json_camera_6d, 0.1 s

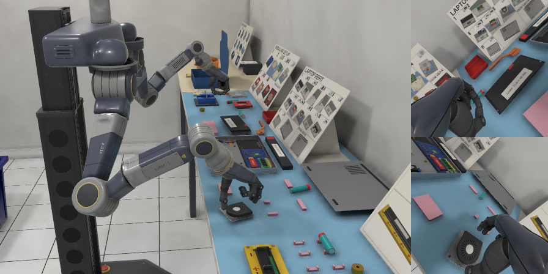R 92 176 1145, 2 93 37, 90 -17 39, 74, tips 15 2 125, 23 92 125, 6 91 126, -10 40 66, -21 39 60. L 66 -187 1897, 0 93 35, -100 -2 7, 0, tips 17 -41 106, 20 -50 107, 7 -45 63, -10 -43 56, -22 -42 51. Base. Camera 620, 0 -93 -36
{"right": {"position": [0.092, 0.176, 1.145], "rotation": [-0.428, -0.325, 0.843, 0.904, -0.175, 0.391], "gripper": 0.074, "thumb": [0.015, 0.002, 0.125], "index": [0.023, 0.092, 0.125], "middle": [0.006, 0.091, 0.126], "ring": [-0.010, 0.040, 0.066], "little": [-0.021, 0.039, 0.060]}, "left": {"position": [0.066, -0.187, 1.897], "rotation": [-0.071, 0.354, -0.932, -0.997, -0.023, 0.068], "gripper": 0.000, "thumb": [0.017, -0.041, 0.106], "index": [0.020, -0.050, 0.107], "middle": [0.007, -0.045, 0.063], "ring": [-0.010, -0.043, 0.056], "little": [-0.022, -0.042, 0.051]}, "base": [0.000, 0.000, 0.000]}

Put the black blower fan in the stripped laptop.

{"right": {"position": [0.090, 0.189, 1.155], "rotation": [-0.428, -0.324, 0.844, 0.904, -0.175, 0.391], "gripper": 0.074, "thumb": [0.015, 0.002, 0.125], "index": [0.023, 0.091, 0.125], "middle": [0.006, 0.091, 0.125], "ring": [-0.010, 0.041, 0.066], "little": [-0.021, 0.039, 0.060]}, "left": {"position": [0.066, -0.187, 1.897], "rotation": [-0.071, 0.354, -0.933, -0.997, -0.023, 0.068], "gripper": 0.000, "thumb": [0.020, -0.056, 0.095], "index": [0.022, -0.035, 0.096], "middle": [0.007, -0.045, 0.063], "ring": [-0.010, -0.043, 0.056], "little": [-0.021, -0.042, 0.051]}, "base": [0.000, 0.000, 0.000]}
